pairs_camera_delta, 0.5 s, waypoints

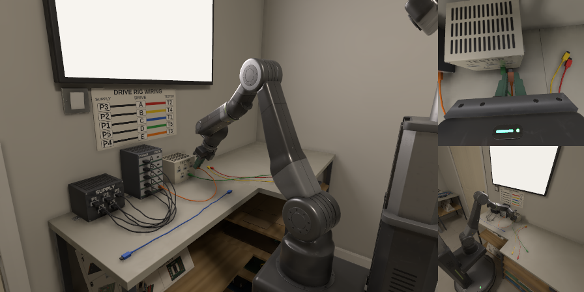R -106 95 1182, -45 74 51, 58 -19 79, 13. Base. Camera 459, 2 -97 -25

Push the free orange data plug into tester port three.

position x=-18 y=-4 z=+11 rotation rx=-0.1 ry=+0.1 rz=+0.0 grip=-13 | base forward=+0 left=+0 turn_left=+0.0
